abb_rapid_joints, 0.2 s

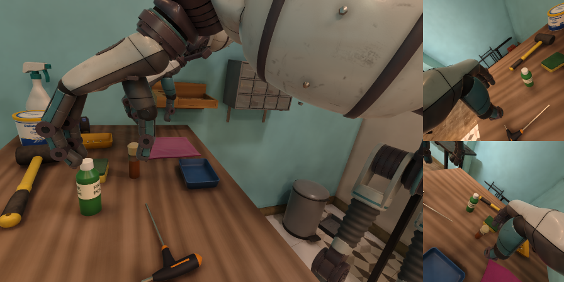R joints 61 89 -69 114 52 -43 50, 566 -527 182, 0 1 -100, 99 -12 0, 65, tips 22 15 153, 30 100 154, 6 101 155. L joints 73 0 -66 76 31 -77 43, 744 -273 210, -1 1 -100, -92 40 1, 70, tips 22 -12 153, 30 -103 155, 6 -103 154. Torso joints 550. Base. Camera 821 51 356, -60 -72 -35, -79 61 11
T_ROB_R: MoveAbsJ [60.5,89.3,-69.5,114.4,52.4,-43.3,49.7], vmax, fine, tool0;
T_ROB_R: g_MoveTo 65.4;
T_ROB_R: Set_thumb [21.6,14.7,153.4];
T_ROB_R: Set_index [29.8,100.4,154.3];
T_ROB_R: Set_middle [5.9,100.7,154.5];
T_ROB_L: MoveAbsJ [72.9,-0.3,-66.1,76.5,31.4,-76.7,42.6], vmax, fine, tool0;
T_ROB_L: g_MoveTo 70.3;
T_ROB_L: Set_thumb [21.6,-12.1,153.4];
T_ROB_L: Set_index [29.7,-102.6,154.8];
T_ROB_L: Set_middle [5.9,-103.1,154.5];
Set_torso [549.6];
Set_base [0.0,0.0,0.0];

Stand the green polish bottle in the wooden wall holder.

T_ROB_R: MoveAbsJ [61.6,85.5,-68.6,111.1,51.7,-45.8,50.1], vmax, fine, tool0;
T_ROB_R: g_MoveTo 59.2;
T_ROB_R: Set_thumb [21.5,17.7,153.4];
T_ROB_R: Set_index [29.8,95.4,154.3];
T_ROB_R: Set_middle [5.8,95.7,154.5];
T_ROB_L: MoveAbsJ [77.7,-4.6,-71.9,68.2,38.2,-68.7,39.4], vmax, fine, tool0;
T_ROB_L: g_MoveTo 55.3;
T_ROB_L: Set_thumb [21.6,-28.1,152.4];
T_ROB_L: Set_index [29.7,-92.6,153.8];
T_ROB_L: Set_middle [5.9,-99.1,153.5];
